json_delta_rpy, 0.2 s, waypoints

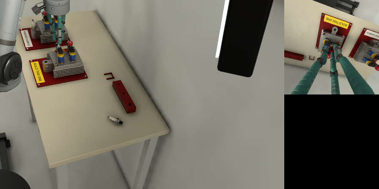R 461 253 1028, 0 0 -100, -86 51 0, 21. Base. Camera 224 -830 1808, 40 59 -70, 89 -42 15

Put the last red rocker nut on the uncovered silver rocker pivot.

{"arm": {"position": {"x": -0.2, "y": 1.1, "z": -3.1}, "rotation": {"roll": 0.2, "pitch": -0.1, "yaw": 0.5}, "grip": 0.13}, "base": {"forward": 0.0, "left": -0.1, "turn_left": 0.0}}
